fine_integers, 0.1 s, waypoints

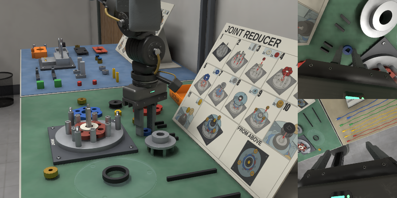R 516 -350 370, 0 0 -100, 0 -100 0, 110. L 606 172 14, 0 0 -100, -82 -58 0, 29. Base. Camera 479 -656 398, 15 93 -34, 99 -16 1
51636,-35034,37034,-31412,3,-1,11000,60607,17247,1369,-27890,14450,-35,2851,0,0,0

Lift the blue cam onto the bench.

51663,-35048,36984,-31414,1,7,11000,60617,17229,1296,-27886,14449,25,4351,-1,-1,-2
